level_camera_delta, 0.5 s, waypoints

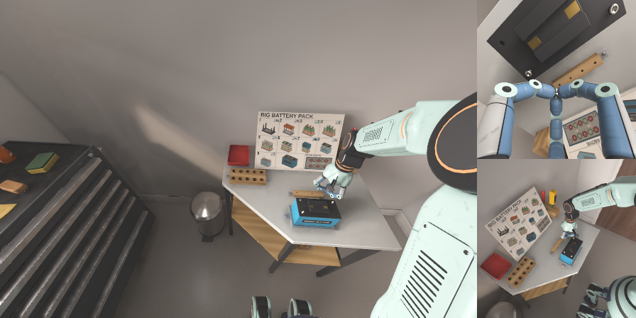R 356 563 361, 0 100 1, -33 -1 94, 6, tips 0 -11 132, 10 5 132, -10 5 132. Base. Camera 682, 0 72 69, 100 0 0

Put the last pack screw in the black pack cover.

R507490449500450500498t500500500i498500499m501499499
